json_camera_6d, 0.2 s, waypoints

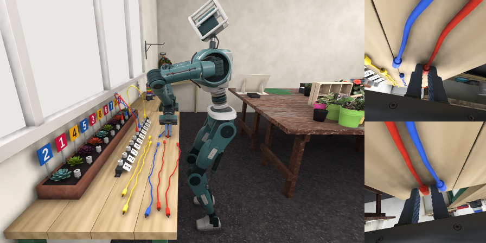R -86 -76 1594, -2 42 91, -100 -1 -1, 20. L -85 77 1151, 1 90 -44, 100 0 3, 11. Base. Camera 466, 1 -94 -33
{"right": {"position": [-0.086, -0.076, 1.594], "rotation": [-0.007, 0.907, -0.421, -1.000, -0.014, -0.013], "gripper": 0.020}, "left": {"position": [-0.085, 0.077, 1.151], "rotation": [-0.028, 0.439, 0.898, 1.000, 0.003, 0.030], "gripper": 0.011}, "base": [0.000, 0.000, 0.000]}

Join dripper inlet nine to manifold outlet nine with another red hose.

{"right": {"position": [-0.086, -0.073, 1.592], "rotation": [-0.006, 0.904, -0.428, -1.000, -0.013, -0.013], "gripper": 0.020}, "left": {"position": [-0.085, 0.079, 1.152], "rotation": [-0.029, 0.435, 0.900, 1.000, 0.003, 0.030], "gripper": 0.000}, "base": [0.000, 0.000, 0.000]}
